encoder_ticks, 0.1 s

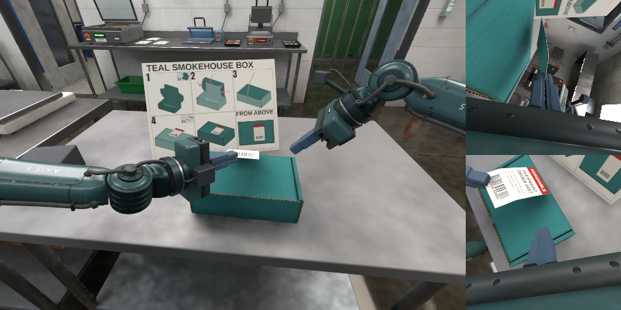R joints 93 45 -83 94 -72 64 -24, 532 -105 143, 20 59 -79, 94 -33 -1, 0. L joints 96 52 -111 129 -11 -32 20, 487 43 140, 71 -68 -18, 24 -1 97, 0. Torso joints 317. Base. Head 5 36. Camera 117 7 411, 81 7 -58, 8 -100 0
3108,2564,1108,3115,1231,2780,1774,0,3139,2642,790,3512,1925,1681,2277,0,317,0,0,2048,2103,2452

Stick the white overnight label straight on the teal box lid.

3107,2564,1108,3115,1231,2780,1774,0,3115,2569,804,3504,1932,1614,2274,0,317,0,0,2048,2103,2452
